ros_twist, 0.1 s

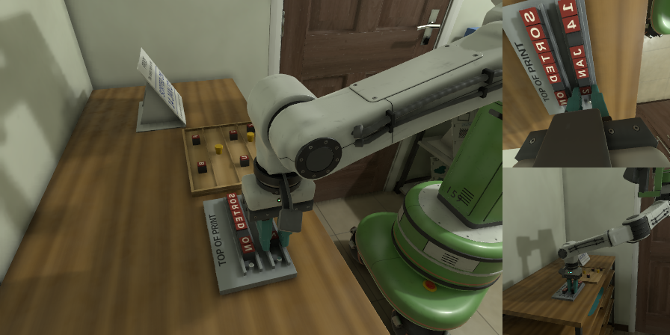R 768 328 38, 0 0 -100, -100 -8 0, 21. Base. Camera 863 634 412, -15 -79 -59, -98 18 0

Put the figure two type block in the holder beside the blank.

twist: {linear: {x: 0.000, y: 0.000, z: 0.000}, angular: {x: 0.00, y: 0.00, z: 0.00}}
gripper: {position: 0.034}
cmd_vel: {linear: {x: 0.000, y: 0.000}, angular: {z: 0.00}}
